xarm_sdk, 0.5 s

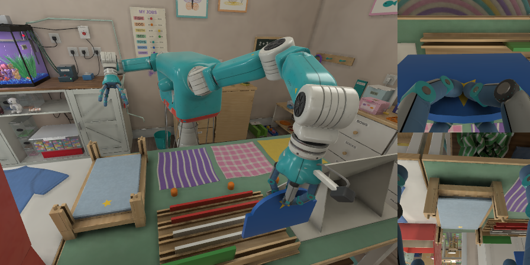R 396 8 226, 7 55 -83, -62 67 40, 126, tips 0 -73 123, 72 0 123, 0 72 123, -72 0 123. L 88 791 229, 1 0 -100, 83 56 1, 7, tips 0 9 121, 10 0 122, 0 -11 122, -11 0 122. Base. Camera 386 953 546, -38 -78 -50, -91 42 3
right.set_servo_cartesian([395.8, 7.8, 226.2, 154.6, 23.1, -147.9])
right.set_gripper_position(850)
right.move_thumb(0.0, -72.6, 123.2)
right.move_index(72.4, 0.0, 123.3)
right.move_middle(0.0, 72.4, 123.3)
right.move_ring(-72.4, 0.0, 123.3)
left.set_servo_cartesian([88.1, 791.4, 229.1, 179.7, 0.3, 123.9])
left.set_gripper_position(48)
left.move_thumb(0.0, 9.1, 120.7)
left.move_index(10.4, 0.0, 122.2)
left.move_middle(0.0, -11.5, 122.4)
left.move_ring(-11.2, 0.0, 122.1)
base.move(0.0, 0.0, 0.0)

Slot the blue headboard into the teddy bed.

right.set_servo_cartesian([395.8, 7.7, 226.3, 154.5, 23.1, -147.9])
left.set_servo_cartesian([150.5, 755.6, 261.9, 179.7, 0.3, 123.9])
left.set_gripper_position(0)
left.move_thumb(0.0, -19.9, 94.7)
left.move_index(-30.1, 0.0, 72.7)
left.move_middle(0.0, 30.4, 72.6)
left.move_ring(30.5, 0.0, 73.4)
